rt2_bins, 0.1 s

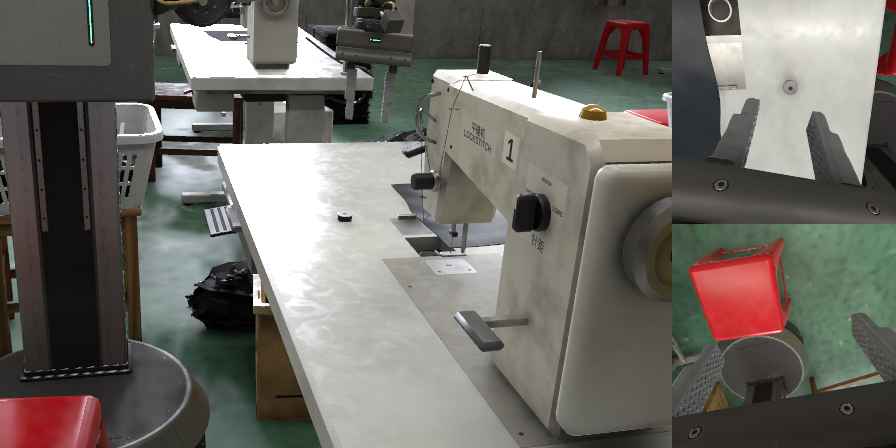R 554 -260 189, 0 0 -100, 0 -100 0, 110. L 395 482 175, 15 -8 -99, -26 -97 5, 42. Camera 1556 139 446, -91 24 -35, 23 97 5

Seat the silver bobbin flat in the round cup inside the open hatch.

0 128 128 128 128 128 128 0 127 126 117 125 121 117 157
